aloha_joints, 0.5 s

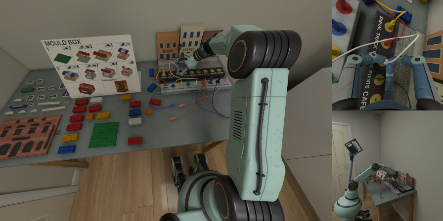R joints 9 36 74 49 61 -22, 628 56 51, 22 60 -77, 97 -24 9, 6, tips 0 -14 134, 7 6 131, -4 9 131. Torso joints 139. Base. Camera 51 202 552, 49 -6 -87, -12 -99 0
[0.162, 0.630, 1.283, 0.848, 1.060, -0.391, 0.04, 0.000, -0.014, 0.134, 0.007, 0.006, 0.131, -0.004, 0.009, 0.131, 0.139, 0.000, 0.000, 0.000]

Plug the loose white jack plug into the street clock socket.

[0.006, 0.647, 1.078, 0.261, 1.150, 0.102, 0.15, 0.000, -0.018, 0.133, 0.016, 0.009, 0.133, -0.017, 0.010, 0.133, 0.139, 0.000, 0.000, 0.000]
